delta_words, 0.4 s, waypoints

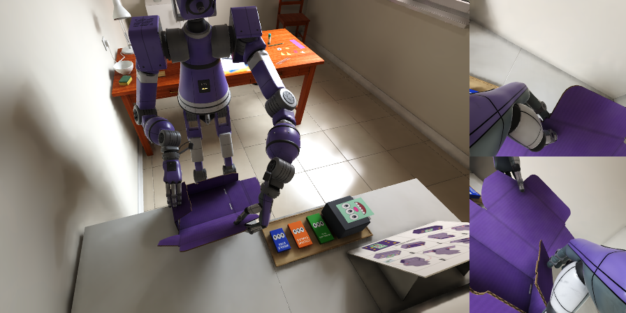R -231 755 476, -5 93 -37, 23 -35 -91, 96, tips 16 -9 123, 20 97 126, 4 107 125, -13 107 122. L 7 687 317, -88 44 -18, -40 -47 79, 0, tips 16 -39 124, 24 -52 125, 3 -51 124, -13 -49 122. Base. Camera 1644, -1 75 67, 100 1 0

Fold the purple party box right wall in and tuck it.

R down 1 tipaway 0 close 4t500501500i500495501m500500500r500500500 L left 15 up 25 away 43 tipnear 9 cw 2 tipright 4t502471486i495518491m502507497r501505498 B500500500
